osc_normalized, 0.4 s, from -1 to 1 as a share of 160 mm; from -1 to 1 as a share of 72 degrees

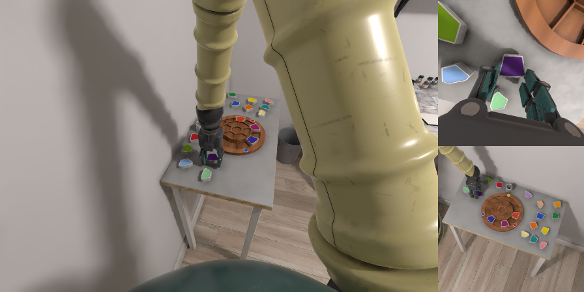R 626 -154 32, 0 -1 -100, -47 -88 1, 48. Base. Camera 128 -25 608, 68 -22 -70, -30 -95 0

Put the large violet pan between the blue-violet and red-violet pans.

[0.036, -0.121, 0.222, 0.000, 0.001, 0.074, 0.28, 0.000, 0.000, 0.000]
